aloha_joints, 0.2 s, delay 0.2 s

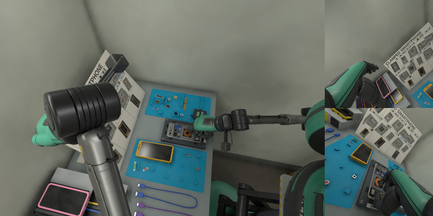R joints -22 37 -3 140 12 -71 33, 353 -235 891, 4 0 -100, 100 -4 4, 6, tips 17 32 106, 18 63 108, 6 43 74, -10 40 66, -21 39 60. L joints 90 9 -46 70 39 -103 39, 603 39 1253, 0 0 -100, -100 0 0, 96, tips 15 12 123, 21 -106 124, 4 -106 125, -13 -107 122, -28 -104 102. Torso joints 323. Base. Camera 377 127 1617, 20 -51 -84, -94 -35 -1
[1.568, 0.152, -0.796, 1.222, 0.684, -1.795, 0.679, 1.00, 0.015, 0.012, 0.123, 0.021, -0.106, 0.124, 0.004, -0.106, 0.125, -0.013, -0.107, 0.122, -0.028, -0.104, 0.102, -0.386, 0.638, -0.053, 2.438, 0.202, -1.247, 0.574, 0.07, 0.017, 0.032, 0.106, 0.018, 0.063, 0.108, 0.006, 0.043, 0.074, -0.010, 0.040, 0.066, -0.021, 0.039, 0.060, 0.323, 0.000, 0.000, 0.000]

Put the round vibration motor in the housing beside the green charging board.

[1.568, 0.152, -0.796, 1.222, 0.684, -1.795, 0.678, 1.00, 0.015, 0.012, 0.123, 0.021, -0.106, 0.124, 0.004, -0.106, 0.125, -0.013, -0.107, 0.122, -0.028, -0.104, 0.102, -0.261, 0.418, -0.416, 2.462, -0.227, -1.518, 0.760, 0.07, 0.017, 0.031, 0.106, 0.018, 0.063, 0.108, 0.006, 0.043, 0.074, -0.010, 0.040, 0.065, -0.021, 0.039, 0.060, 0.323, 0.000, 0.000, 0.000]
